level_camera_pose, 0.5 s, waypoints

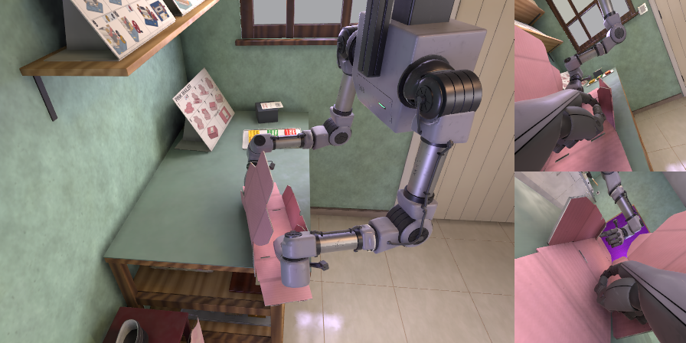R -49 856 970, -30 89 -33, 25 -26 -93, 0, tips 33 78 94, 27 111 121, 5 40 64, -11 38 58, -27 36 54. L 85 841 722, 8 92 39, 15 38 -91, 0, tips 32 -78 95, 27 -111 121, 5 -40 64, -11 -38 58, -27 -36 54. Base. Camera 1653, -2 58 81, 100 4 0
R488714493470589467525474407000t500500500i500500500m500500500r500500500l500500500 L521710430508592539515538409000t500500500i500500500m500500500r500500500l500500500 B500500500

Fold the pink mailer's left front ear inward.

R488717494468591472526480405000i497467505m500500501 L518709427508592539515538409000i500501501
